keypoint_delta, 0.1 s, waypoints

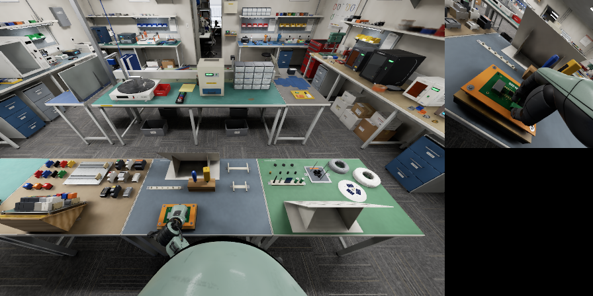R -247 899 319, -2 100 7, -3 -7 100, 13, tips 19 37 148, 31 69 151, 7 69 151, -13 52 67. Base. Head 0 45. Camera 983, 0 71 71, 100 0 0

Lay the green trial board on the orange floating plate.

R500500500501500484500498516t500493500i500510499m501511499r500498506 B499500500 E500500
